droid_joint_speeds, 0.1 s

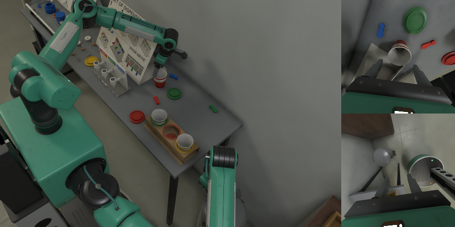R joints 90 84 -75 129 -81 101 -44, 403 -397 200, 1 1 -100, -100 0 -1, 51. L joints 108 30 -120 81 105 -87 -16, 659 249 118, -12 23 -97, -87 -49 -1, 86. Torso joints 567. Base. Camera -11 -630 1189, 40 46 -79, 78 -62 4

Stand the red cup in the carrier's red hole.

[0.00, 0.00, 0.00, 0.00, 0.00, 0.00, 0.00, 0.54, -0.14, -0.05, -0.01, -0.09, -0.06, 0.07, -0.01, 0.25, 0.000, 0.000, 0.000, 0.00]
